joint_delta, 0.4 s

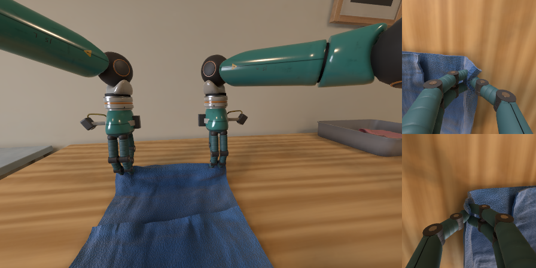R joints 84 35 -63 69 -99 94 50, 544 -107 72, -9 -1 -100, -100 0 9, 0, tips 0 -7 146, 12 7 148, -12 4 147. L joints 100 40 -95 69 -74 75 46, 548 127 71, -9 0 -100, 100 0 -9, 0, tips 0 8 147, 12 -7 147, -12 -7 147. Torso joints 467. Base. Head -9 17. Camera 200 -14 262, 94 -14 -30, -15 -99 0

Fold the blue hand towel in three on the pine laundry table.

R489539512607529533566500t500513494i500489495m500492497 L515549504608511510556501t500487494i500509496m500510496 B500500500 E500500
